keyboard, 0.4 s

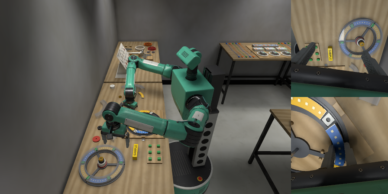R -130 1041 1235, 0 100 0, -86 0 51, 23. L -156 765 671, 0 100 0, -98 0 22, 110. Base. Camera 1104, 0 58 82, 100 1 0

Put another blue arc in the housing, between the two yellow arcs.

R> a1 f15 w1 x23
